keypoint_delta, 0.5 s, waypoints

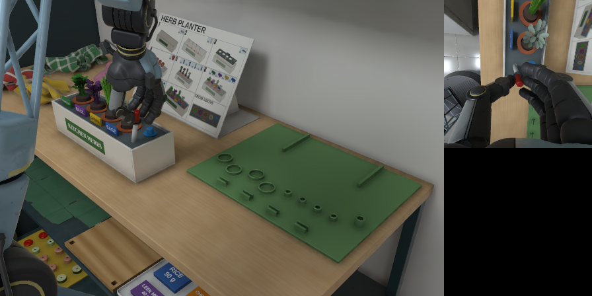R -205 478 958, -10 95 30, 70 -15 70, 12, tips 0 -16 176, 30 15 178, 0 19 179, -30 14 178. Base. Camera 662, 0 51 86, 100 0 0

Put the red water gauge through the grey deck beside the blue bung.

R458498539553509469536512454t500502499i500500500m500497499r500500499 B500500500
